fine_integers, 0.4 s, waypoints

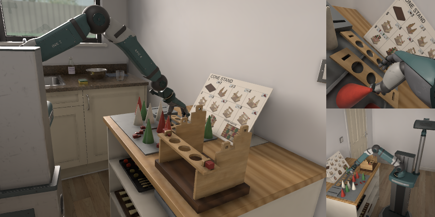R 196 -645 62, 0 0 -100, 18 -98 0, 59, tips 15 10 124, 21 83 126, 4 84 125. Base. Camera -803 -243 473, 90 -30 -31, -30 -95 4
19590,-64546,6189,31269,2885,9,5878,1521,996,12410,2077,8344,12564,424,8403,12503,0,0,0

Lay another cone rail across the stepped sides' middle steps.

19616,-64322,3404,31267,2747,144,5818,1535,963,12412,2075,8362,12564,422,8407,12499,-3,0,3
